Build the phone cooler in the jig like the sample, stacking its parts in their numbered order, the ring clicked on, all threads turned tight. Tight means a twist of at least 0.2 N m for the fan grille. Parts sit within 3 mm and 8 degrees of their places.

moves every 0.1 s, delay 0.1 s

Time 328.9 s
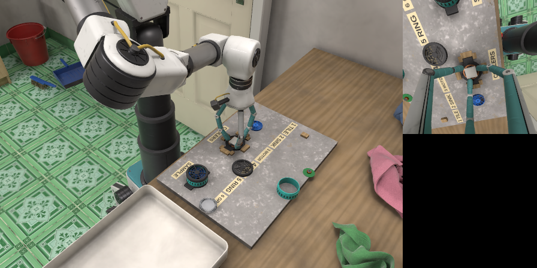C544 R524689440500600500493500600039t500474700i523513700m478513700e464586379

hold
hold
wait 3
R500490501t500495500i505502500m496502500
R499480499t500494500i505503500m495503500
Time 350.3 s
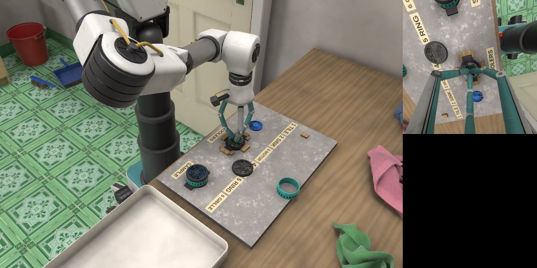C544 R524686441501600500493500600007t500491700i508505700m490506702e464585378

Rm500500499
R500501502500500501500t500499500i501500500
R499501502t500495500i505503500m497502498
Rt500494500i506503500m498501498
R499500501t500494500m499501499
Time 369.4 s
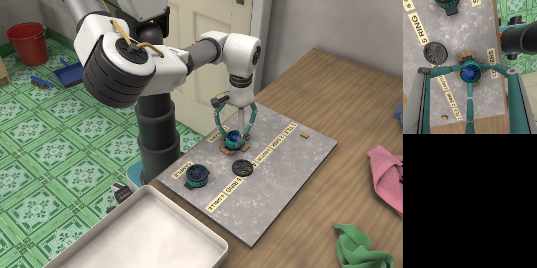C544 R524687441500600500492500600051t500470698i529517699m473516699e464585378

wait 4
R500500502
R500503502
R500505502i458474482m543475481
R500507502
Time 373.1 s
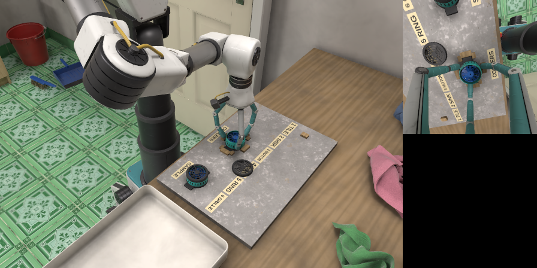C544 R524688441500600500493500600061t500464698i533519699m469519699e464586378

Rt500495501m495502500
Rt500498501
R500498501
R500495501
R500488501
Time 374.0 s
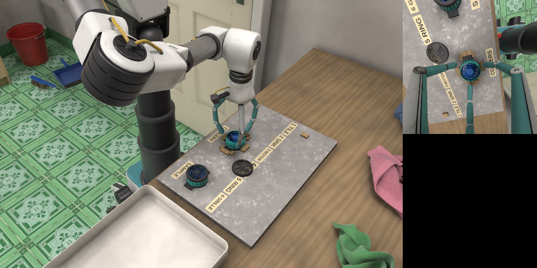C544 R524683441500600500491500600074t500457700i538522699m463522699e464583377

R505484465500468500500
R506492453500463500500
R508499447500460500500
R507509451499459500500
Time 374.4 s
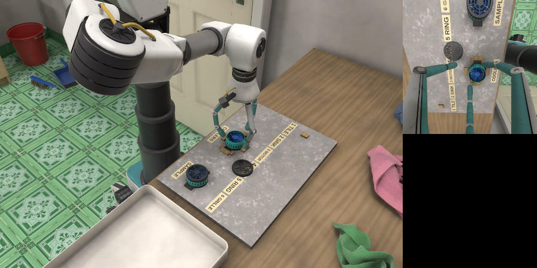C544 R525677431500600500461500592074t500457700i538522699m463522699e461574374

R506518461499459500500
R503522475499462500500
R502521488500468500500
R501515496500478500500
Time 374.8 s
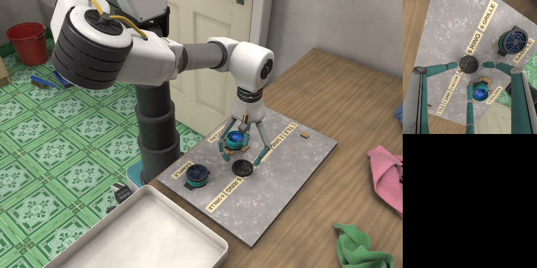C544 R527682417500600500425500566074t500457700i538522699m463522699e458571372

hold
hold
hold
hold
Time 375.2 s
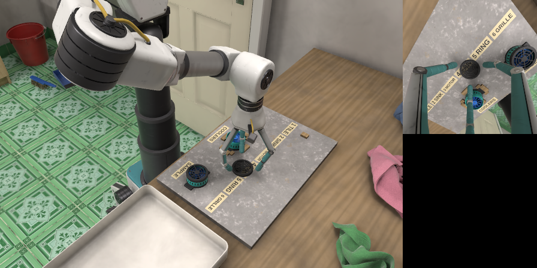C544 R527686416500600500414500550074t500457700i538522699m463522699e458571372

hold
R500505502
R500511502e503504502
R500514502e502506502
R500512501
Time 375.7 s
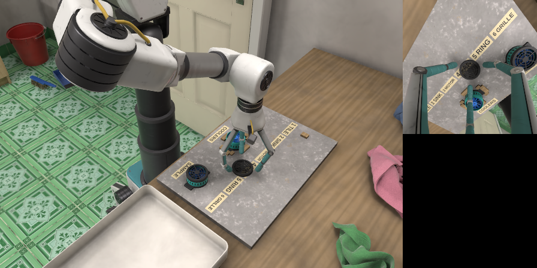C544 R527687416500600500414500550074t500457700i538522699m463522699e459572372

R500508501
hold
hold
hold
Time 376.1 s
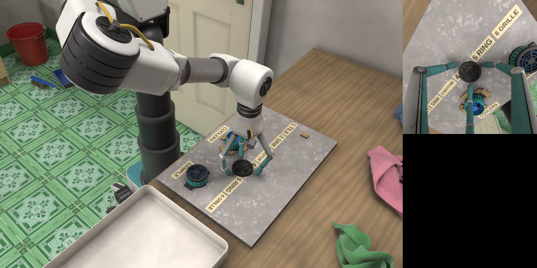C544 R527691416500600500414500550074t500457700i538522699m463522699e459574373

Rt500505500i496498500m504497500
R500501501
R500502501t500505500
Rt500505500i496497500m504497500
Rt500505500
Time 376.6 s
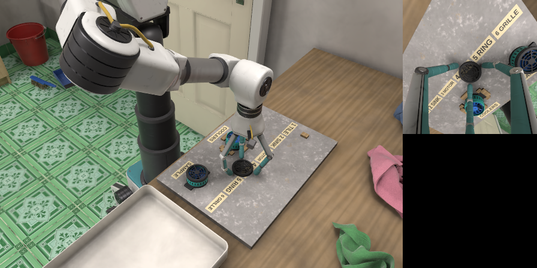C544 R527691416500600500414500550067t500461700i535521699m465520699e459574373

Rt500505500m504497500
Rt500505500i496498500m504498500
Rt500505500i496498500m504498500
R499503502t500505500i496498500m504498500
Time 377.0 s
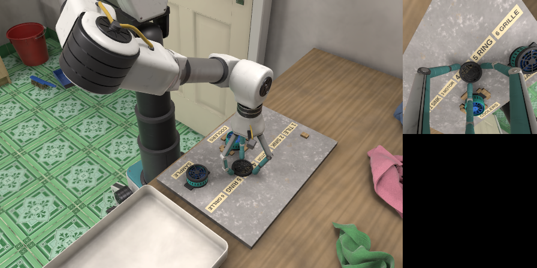C544 R528691416500600500414500550058t500467700i532519699m469518699e459574373

Rt500501500i499499500m501499500
R499502502t500504499i496497499m504497499
hold
hold
Rm504497500
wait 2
R500496501
R499491502500498500500
R499482502499491500500
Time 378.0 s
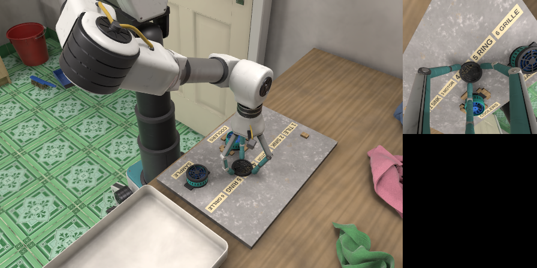C544 R527691416500600500414500550057t500468699i532518699m469517699e459573373

R499473505499482500500i495498500m504498499
R499467513499472500500
R498466522500464500500
R496473533500459501500i496497499m505498499
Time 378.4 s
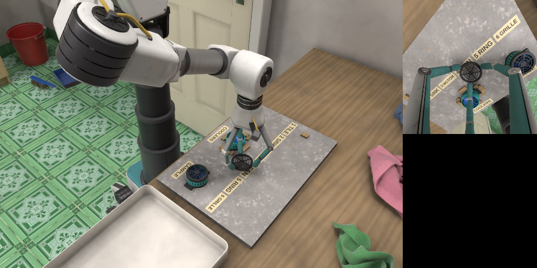C544 R527682418501600500405501531057t500468699i531519699m469518699e460566372

R494481541500456501500
R493491546500455501500
R494498547500455500500
R494505543500456500500e527496515
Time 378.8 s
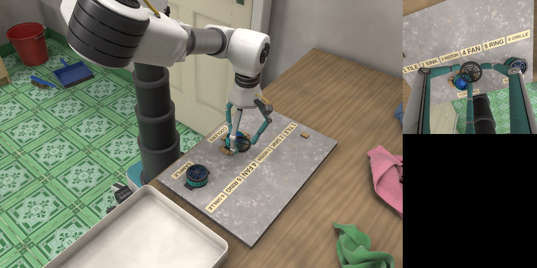C544 R526677430500600500402500483057t500468699i532518699m470518699e468562375

R495510536500457500500
R497512525501461500500
R498513514501468500500
R499509506501479500500
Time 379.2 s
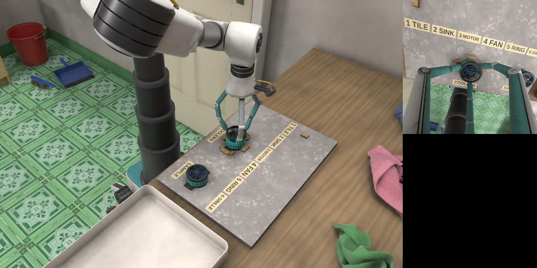C544 R524680441500600500420500440057t500468699i532518699m470518699e475561380

R499505502500489500500
hold
hold
hold
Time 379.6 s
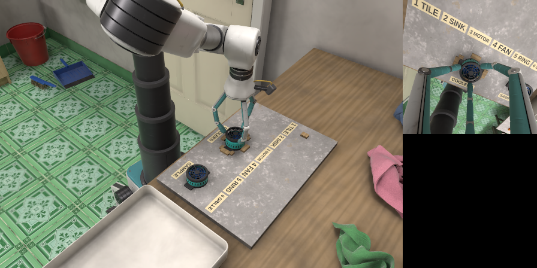C544 R524682442500600500429500430057t500468699i532518699m470518699e476561380

hold
R501501502
R501502502
R500504502
R500506501
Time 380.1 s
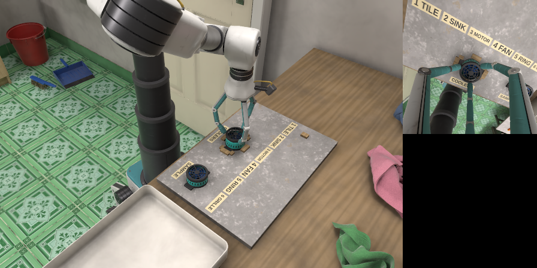C544 R524682442500600500429500429057t500468699i532518699m470518699e476562380

R500506501
R500505501
hold
hold
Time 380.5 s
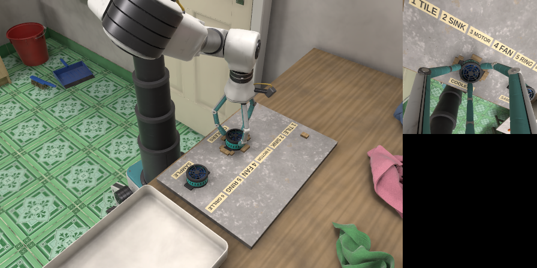C544 R524684442500600500429500429057t500468699i532518699m470518699e476563380

hold
R500501501500522500500t500505499i493496499m507496499
R500501501500545500500t500508498i490494498m510494498
R499501501500563500500i489495498m511493498
R499500500500570500500i488495498
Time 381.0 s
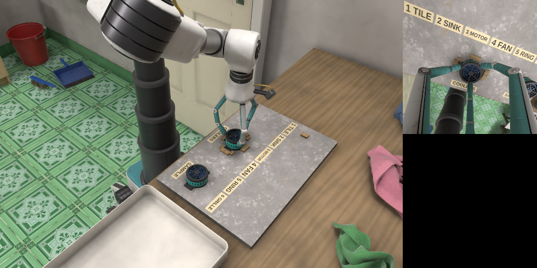C544 R524684442500600500413500451056t500469699i532518699m470518699e474568379

R498500500500572500500m510493498
R498500500500573500500t500508499
R498501501500573500500
R498501501500573500500
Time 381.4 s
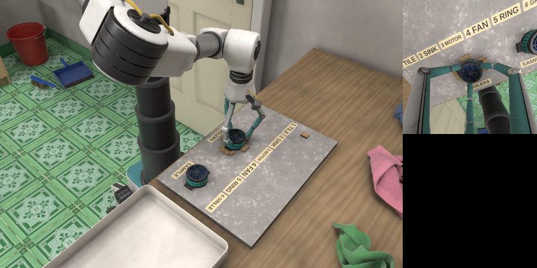C544 R524684441500600500402500518056t500468699i532518699m471517699e469575378

R498501501500573500500
R498500501500573501500
R499500502500573501500
R499500502500573500500e484529504
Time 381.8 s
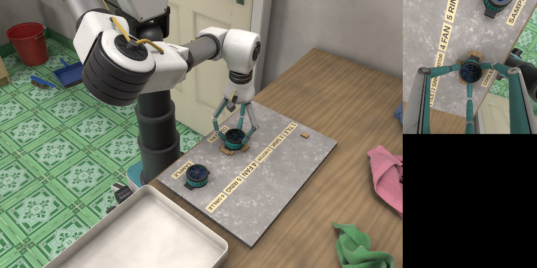C544 R524684441500600500454500589055t500467699i531517699m470517699e462588378

R499501502500574500500
R499500502500574500500
R499500502500573500500
R500500502500573500500
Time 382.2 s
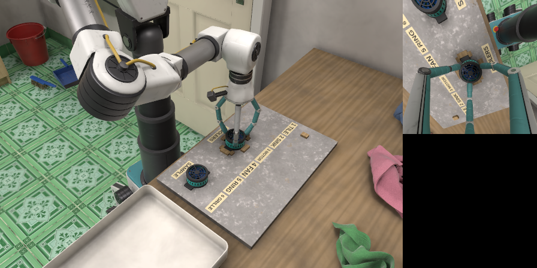C544 R524685441500600500523500597055t500467699i531517699m470517699e459595380

R500501502500573500500e485530511
R500500502500574500500
R500500502500574500500
R500500502500573500500
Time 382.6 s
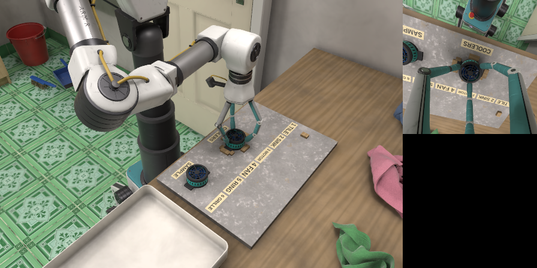C544 R524685441500600500591500542055t500467699i531517699m470516699e453607384

R501500502500573500500
R501500502500573500500e485530519
R501500502500573500500
R501500501500573500500
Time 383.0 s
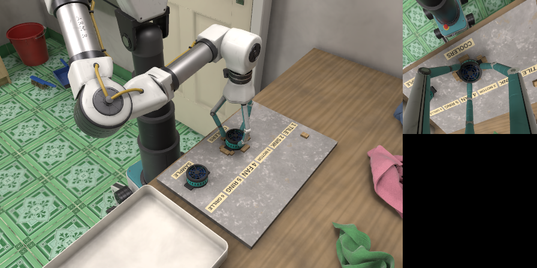C544 R524685441500600500596500473055t500467699i531517699m470516699e449615389

R501500501500574500500
R501500501499574500500e486531527
R500500501499574500500e491521519
R500500501499569500500e492516515
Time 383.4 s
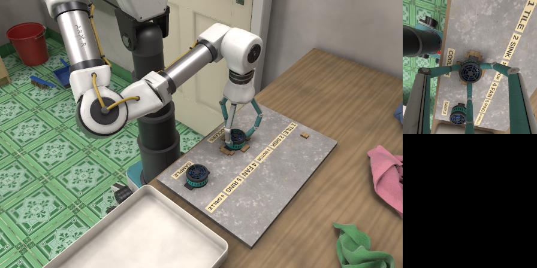C544 R524685441500600501547500412055t500467699i531517699m470517699e445625397

R500500500500550500500
R500501500500528500500i489496498m511496498
R500500500
hold
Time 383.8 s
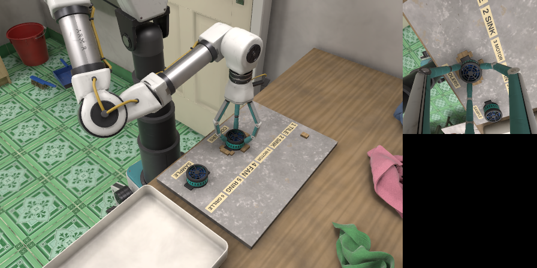C544 R524685441500600500486500401055t500468699i531518699m470517699e444629402

hold
hold
Rt500504499i495498499m505497499
R500500501500495500500t500501500i500500501m500500501
R500500501500476500500t500499500i501500500m499501500
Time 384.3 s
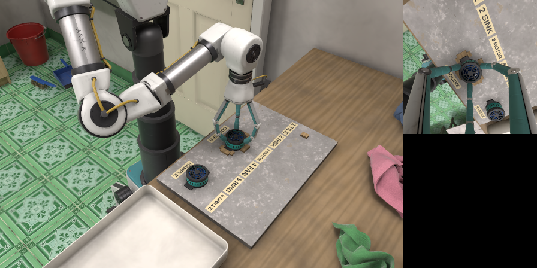C544 R524685441500600500484500401056t500467699i531518699m470517699e443629402

R500500501500454500500t500499500i501501500m499501500
R500500501500437500500t500498500i502501500m499501500e510471472
R500499501500430500500t500497500i502501500m498502500
R500499501500428500500t500497500m497502500
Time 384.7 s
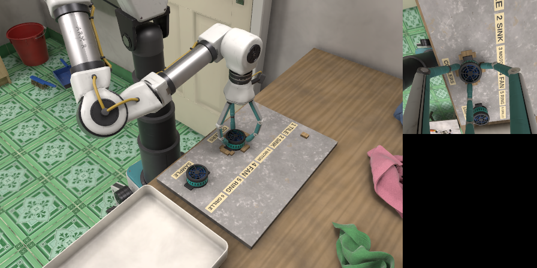C544 R524685441500600500524500403060t500465700i532519699m468518700e445625397

R500499501500427500500t500497500m499501500e513466474
R500499501500426500500
R500499501500426500500t500498500
R500499501500426501500t500499500
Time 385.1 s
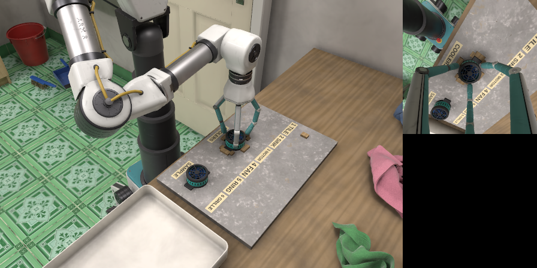C544 R524685441501600500592499460065t500461700i534519699m466520700e451612387

R500499502500427501500m499500500
R500499502500427501500e515467485
R500499501500427500500
R500499501500426500500
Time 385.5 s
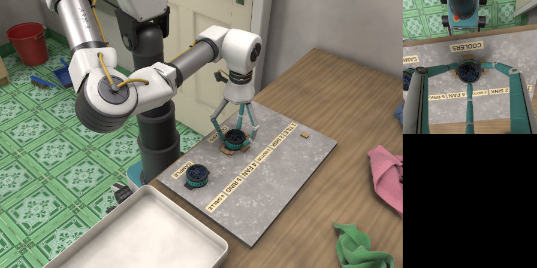C544 R524685441500600500595500530066t500461700i534519699m466520700e454604383

R500499501500426500500
R500499501500426500500
R500499501500426500500e515467492
R500499501500426500500
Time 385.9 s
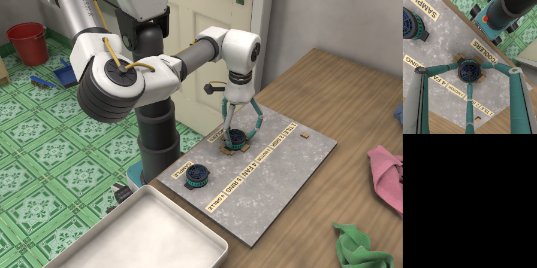C544 R524685441500600500542500591066t500461700i534519699m466520699e459594380

R500499501500427501500
R500499501500427501500
R500499501500427500500
R500499502500426500500
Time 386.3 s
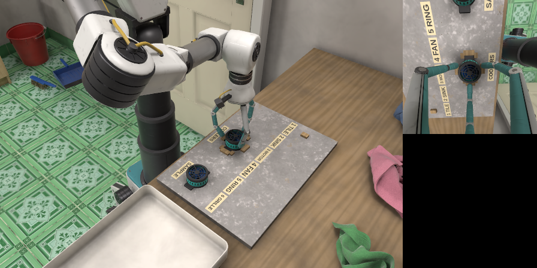C544 R524685441500600500462500593066t500461700i534519699m466520699e465584378

R500499502500426500500e517467501
R500499501500426500500
R500499501500426500500
R500499501500426500500
